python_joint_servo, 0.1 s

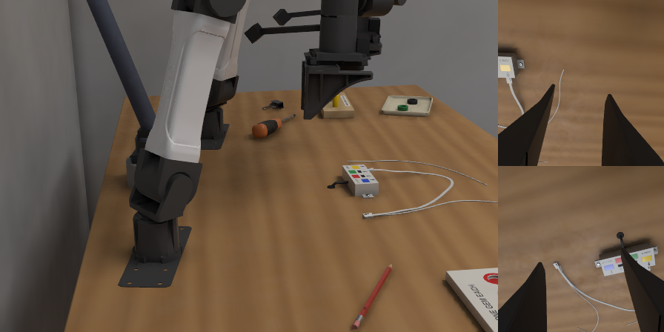R joints 42 18 75 90 91 39, 268 -81 157, -4 -6 -100, -6 100 -5, 75. L joints 28 15 79 88 90 29, 305 144 158, -3 2 -100, -1 100 2, 50. Camera 266 -1251 446, -7 95 -31, 100 7 -2
right.servo_j([0.729, 0.322, 1.315, 1.571, 1.587, 0.675])
right.gripper.move(0.075)
left.servo_j([0.496, 0.265, 1.382, 1.535, 1.575, 0.512])
left.gripper.move(0.050)

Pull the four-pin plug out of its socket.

left.servo_j([0.529, 0.367, 1.316, 1.489, 1.579, 0.581])
left.gripper.move(0.035)
